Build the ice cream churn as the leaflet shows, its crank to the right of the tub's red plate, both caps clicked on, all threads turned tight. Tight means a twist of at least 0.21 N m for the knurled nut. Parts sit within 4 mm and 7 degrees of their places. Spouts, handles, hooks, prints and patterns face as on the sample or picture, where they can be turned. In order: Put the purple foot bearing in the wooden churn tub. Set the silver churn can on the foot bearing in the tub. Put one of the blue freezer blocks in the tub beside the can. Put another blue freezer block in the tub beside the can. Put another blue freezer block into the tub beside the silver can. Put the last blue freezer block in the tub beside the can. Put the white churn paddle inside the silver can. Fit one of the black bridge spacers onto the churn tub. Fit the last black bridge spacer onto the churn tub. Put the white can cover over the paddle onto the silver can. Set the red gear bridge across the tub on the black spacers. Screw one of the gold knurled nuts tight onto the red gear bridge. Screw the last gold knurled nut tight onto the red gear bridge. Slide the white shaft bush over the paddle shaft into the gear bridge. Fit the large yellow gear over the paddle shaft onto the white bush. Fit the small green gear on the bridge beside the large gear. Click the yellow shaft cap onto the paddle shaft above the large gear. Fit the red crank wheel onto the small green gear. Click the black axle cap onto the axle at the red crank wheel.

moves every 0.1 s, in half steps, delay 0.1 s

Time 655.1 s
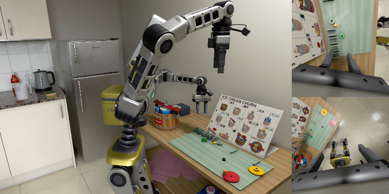C518 R570540450500600500482500402110e509509419 L592636566503599484403500477041e529580613

L560526415494474495500e568522458
L554530415494476497500e564524454
L554528415494476495500e563520449
L552528414494474495500
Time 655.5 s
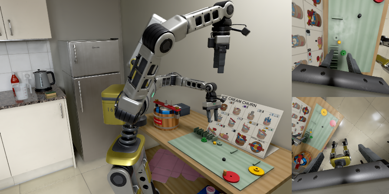C518 R570540450500600500482500402110e509508419 L605642547508598481409500458041e545584604

L550526412494474495500
L548528412494476495500
L546528410494476495500
L544528410494476495500
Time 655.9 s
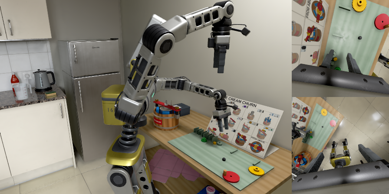C518 R570540450500600500482500402110e509509419 L616648527515597479419500442041e558589590

L544526410494474495500
L542526409496474496500
L541526407497476494500
L541528407497476494500
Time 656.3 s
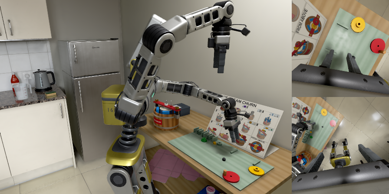C518 R570540450500600500482500402110e509509419 L626654506521596479432500427041e567594572

L538528409497476494500
L536528409497476494500
L536528413497476494500
L531530428499480494500
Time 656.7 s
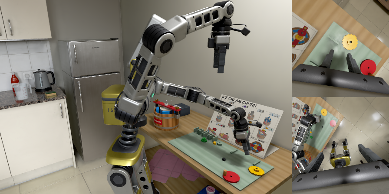C518 R570540450500600500482500402110e509509419 L635661483530594482448500414041e571598543

L523530446498486496500
L515524469498492498500
L507518487500496498500
L502510496
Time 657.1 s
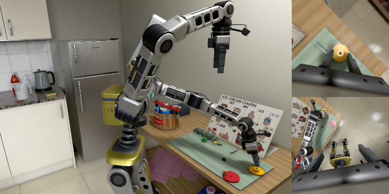C518 R570540450500600500482500402110e509509419 L639667473533593484456500410041e569600530

hold
hold
L500504500
L500508500
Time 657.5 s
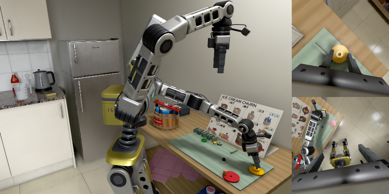C518 R570540450500600500482500402110e509509419 L640668472534593484457501410041e569600528

L500516500
L500522500
L498526502
L498524502
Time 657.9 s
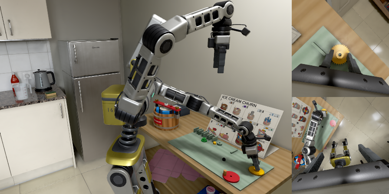C518 R570540450500600500482500402110e509509419 L639673473534593484457500410041e567602526

L500518500
L500510500
L500504500
hold
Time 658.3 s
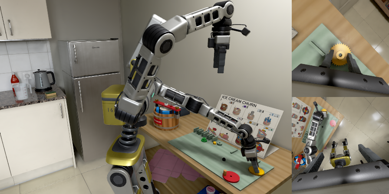C518 R570540450500600500482500402110e509509419 L639675473534593484457500410041e566603524

hold
L500500500498500500460
L500500500498500500460
L500502500500500500473
hold
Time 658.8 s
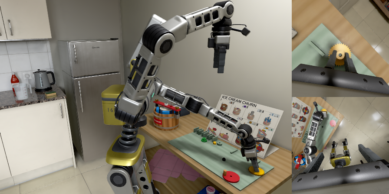C518 R570540450500600500482500402110e509509419 L639675473534593484457500410025e567603525

hold
hold
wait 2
L500490500
L500476504
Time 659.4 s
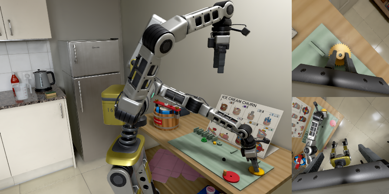C518 R570540450500600500482500402110e509509419 L639675472534593484457500410025e566603524

L497460516500502500500
L489450531500506500500
L481448555500512500500
L473454574500516502500
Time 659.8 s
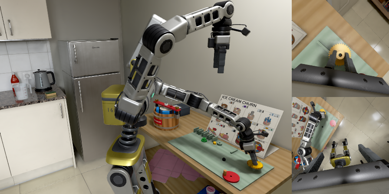C518 R570540450500600500482500402110e509509419 L638666477534592483454500411025e570601535

L466462587500520502500
L463466593500522500500
L461468597500522502500
L461468597500522502500
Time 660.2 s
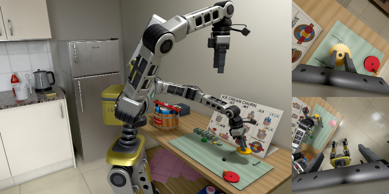C518 R570540450500600500482500402110e509509419 L630658497531593478441500419025e570597562

L459468595500522500500
L457470595500522500500
L455470594500522502500
L455468594500522502500
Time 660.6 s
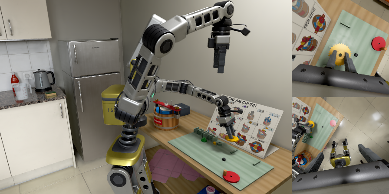C518 R570540450500600500482500402110e509509419 L621651518527592473429500430025e561593585

L453468594500522500500
L451470592500522500500
L448470590500522502500
L446468589500522502500
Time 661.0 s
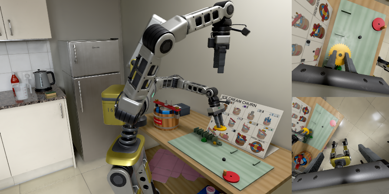C518 R570540450500600500482500402110e509509419 L610644539522593469418500443025e547587602

L444468587500522500500
L444468587500522500500
L440468585502522502500
L438468583500522502500
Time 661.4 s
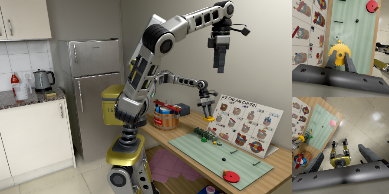C518 R570540450500600500482500402110e509509419 L598636558517593466410500457025e529580613

L436470583500522500500
L432470580500522500500
L431468578500522500500e423478511
L431468578500522500500
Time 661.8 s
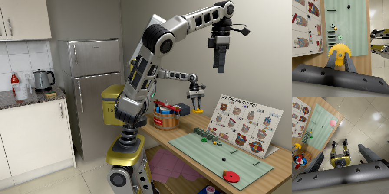C518 R570540450500600500482500402110e509509419 L583629577511593464404500473025e511573619

L429470576500522502500
L427470576502522502500
L425468574502522500500
L423468571500522500500
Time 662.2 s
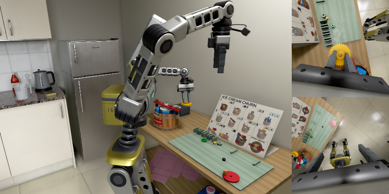C518 R570540450500600500482500402110e509509419 L565621596504593463400500491025e491568618

L423474571500522500500e443494489
L421480571500522500500e449496487
L421490571500520502500e451494486
L424500567502520502500e459494486
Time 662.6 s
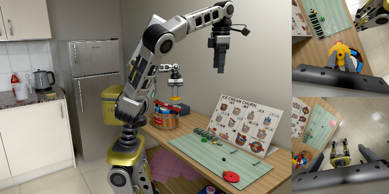C518 R570540450500600500482500402110e509509419 L549617610499593462400501505025e481567616

L437514556502518500500e469498489
L452524544500514500500e479500492
L472524526500508502500e492502497
L487520511e498504500
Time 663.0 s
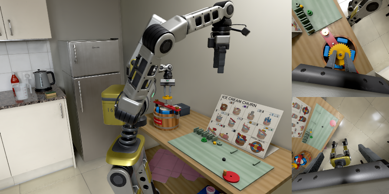C518 R570540450500600500482500402110e509509419 L537620621494593463401500517025e474566614

L498510504502502500500
hold
hold
L500500500
hold
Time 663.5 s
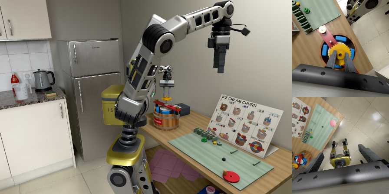C518 R570540450500600500482500402110e509509419 L536622622493593463402500518025e473567614

L500504500
L500506502
L500510502
L500516502
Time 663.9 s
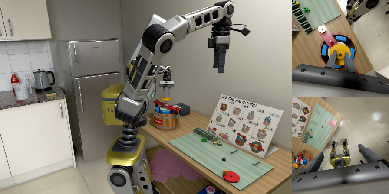C518 R570540450500600500482500402110e509509419 L536623622493593463402500518025e473567614

L500524500
L500528500
L500530500
L500528500
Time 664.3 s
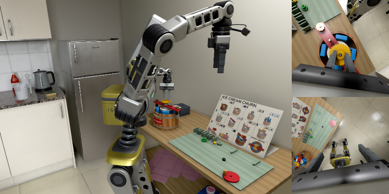C518 R570540450500600500482500402110e509509419 L536629622493593463402500518025e474567614

L500518500
L500508502
hold
L500502500
